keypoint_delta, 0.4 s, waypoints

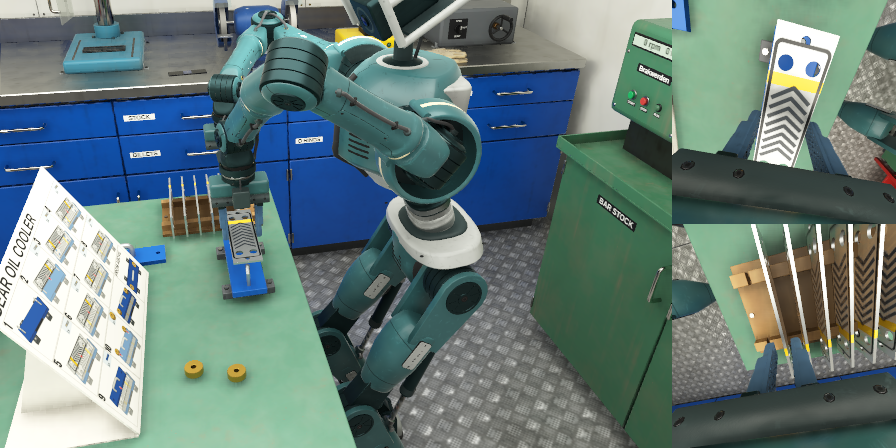R -240 662 1311, 0 100 0, -97 0 -25, 18. L -179 655 1036, -1 100 0, 97 0 24, 55. Base. Camera 750, 1 52 85, 100 -2 0

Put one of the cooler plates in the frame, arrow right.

R501522501500500499500500499 L500508500493500498505500501 B500500500
